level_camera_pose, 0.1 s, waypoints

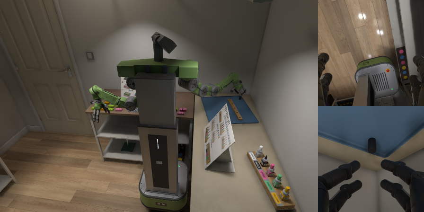R 769 970 1715, 53 81 27, -48 2 88, 31, tips 18 -24 146, 18 23 146, -18 23 146, -18 -23 146. L -553 965 1395, 0 100 0, 46 0 89, 126, tips 18 74 147, 18 -74 147, -18 -74 147, -18 74 147. Base. Camera 1061, -3 54 84, 100 5 0
R692743679553581527452502588031t500500500i500500500m500500500r500500500 L362741599500600500546500589126t500500500i500500500m500500500r500500500 B500500500

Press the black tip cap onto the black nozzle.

R695747680557576531452500587032i500501500
